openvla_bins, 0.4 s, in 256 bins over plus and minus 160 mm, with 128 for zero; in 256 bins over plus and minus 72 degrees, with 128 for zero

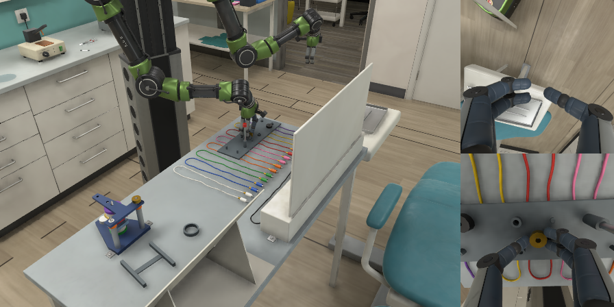R 83 -87 1725, 4 83 55, -53 48 -69, 23, tips 0 -21 145, 12 19 147, -12 19 146. L 394 -445 1964, 3 84 55, 34 -52 78, 17, tips 0 18 130, 12 -17 131, -12 -16 130. Base. Camera 909, -3 -83 -55

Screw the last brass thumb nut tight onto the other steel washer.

128 124 125 128 128 128 8 128 136 124 128 123 125 128 123 126 128 128 128 128 128 128 35 128 128 128 128 128 128 128 128 128 128 128 128
